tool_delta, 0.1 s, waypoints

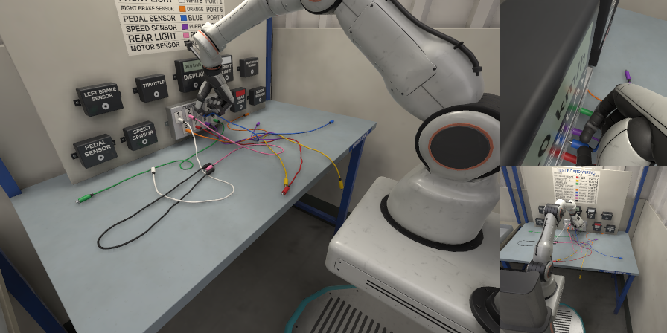R -191 324 932, -53 85 -7, 61 43 66, 0, tips 21 52 155, 26 78 158, 9 64 89, -15 61 79, -32 60 72. Base. Camera 422, -1 52 86, 100 2 0

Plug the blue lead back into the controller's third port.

R502500500500500500500t504509496i502491495m500500501r501500500l500500500 B500500500
